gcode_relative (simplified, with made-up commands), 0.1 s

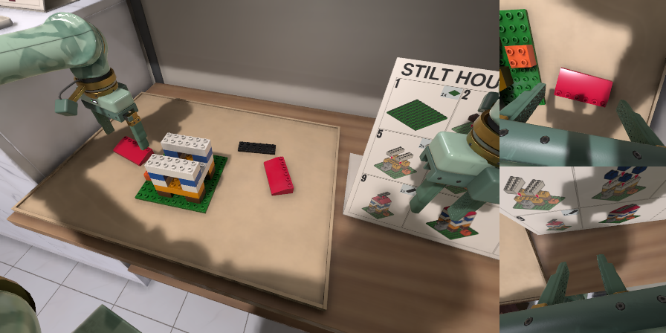R 497 -126 131, 0 0 -100, 23 -97 0, 43. L 447 493 68, 0 -1 -100, 4 100 -1, 106. Base. Head 27 48. Camera 195 36 441, 60 30 -74, 45 -89 0

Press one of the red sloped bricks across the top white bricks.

T2 G91 G1 X-0.3 Y0.4 Z-1.5 A0.0 B0.0 C-0.3 S106.3
